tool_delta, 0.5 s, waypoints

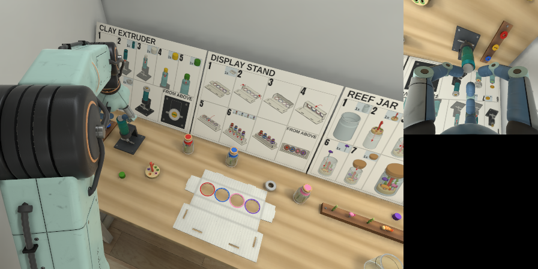R -236 603 543, -8 97 22, -85 -19 49, 30, tips 0 -23 132, 20 11 133, -20 11 132. Base. Camera 755, 3 79 61, 100 -4 0

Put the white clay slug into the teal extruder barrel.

R496503504478480455501i500500500m500500500
